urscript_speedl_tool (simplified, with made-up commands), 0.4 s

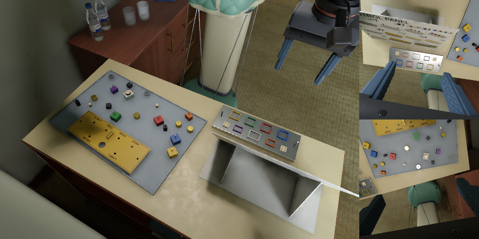R -220 296 664, 0 100 0, -85 0 53, 110. L 247 325 354, 0 100 0, -85 0 52, 70. Camera 1660, 1 82 58, 100 -1 0

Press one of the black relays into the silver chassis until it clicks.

right: speedl(in_tool([0.002, 0.000, 0.000, 0.00, 0.00, 0.00]), a=5)
right: rq_move(0)
left: speedl(in_tool([0.014, 0.197, 0.128, 0.01, 0.00, -0.11]), a=5)
left: rq_move(180)
